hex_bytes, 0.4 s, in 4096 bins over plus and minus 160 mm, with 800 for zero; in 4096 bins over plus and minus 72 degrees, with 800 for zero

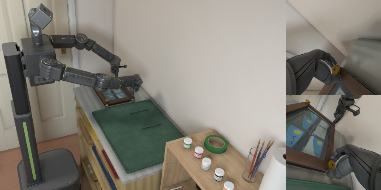R -13 1105 1800, 0 100 1, -11 -1 99, 31, tips 13 17 105, 20 61 105, 5 61 105, -8 34 55, -18 33 50. L -152 1104 2077, 0 100 0, 11 0 -99, 30, tips 12 -18 104, 20 -60 105, 5 -61 105, -8 -34 55, -18 -33 50. Base. Camera 2000, 3 52 85, 100 -6 0

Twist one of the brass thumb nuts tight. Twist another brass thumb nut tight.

80B80D7F8806804896C3280B8618058007CB8008087A68008008008008008008007F67F77FD8017FF890B8F7FE7CB80080082880080D834800800800800800800800800800800
